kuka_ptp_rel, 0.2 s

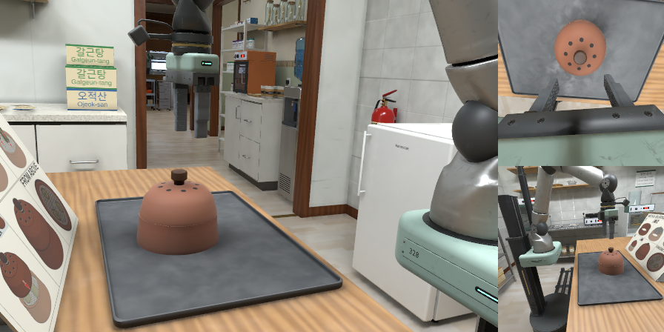R joints 21 19 -9 102 3 59 -42, 468 -229 202, 0 0 -100, 20 -98 0, 70. Torso joints 458. Camera 631 460 298, -36 -91 -22, -93 36 5

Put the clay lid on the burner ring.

PTP_REL {A1 0.07, A2 -0.22, A3 -0.04, A4 0.07, A5 -0.03, A6 0.15, A7 -0.10}
